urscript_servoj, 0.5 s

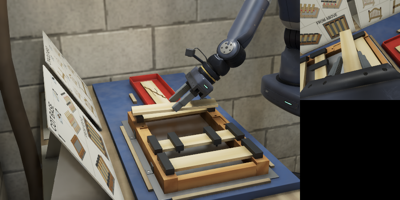R joints -19 41 100 83 -26 122, 607 83 128, 72 -21 -66, -27 -96 1, 49. Torso joints 471. Base. Camera 1081 1092 617, -33 -86 -39, -93 38 -4
servoj([-0.3239, 0.7082, 1.7374, 1.4443, -0.4488, 2.1294])
rq_move(141)
set_torso([0.471])
set_base([0.000, 0.000, 0.0000])

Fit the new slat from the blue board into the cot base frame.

servoj([-0.3707, 0.7757, 1.7782, 1.0860, -0.4157, 2.4294])
rq_move(167)
set_base([0.000, 0.000, 0.0003])
